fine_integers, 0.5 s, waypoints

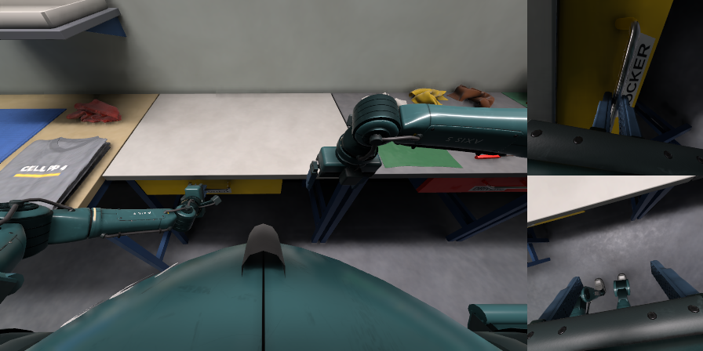R 394 -171 934, 18 0 -98, 1 -100 0, 103. L 543 236 701, 86 1 -51, -51 -1 -86, 12. Base. Head 0 50. Camera 106 0 1308, 64 0 -77, 0 -100 0
39377,-17109,93430,-31284,-79,-2809,10317,54300,23622,70081,-16012,15808,-9042,1199,0,0,0,-7,8720

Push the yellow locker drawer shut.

39406,-17122,93425,-31283,-79,-2802,10317,55251,23686,70177,-15967,15766,-9073,958,12,4,-1,-7,8712
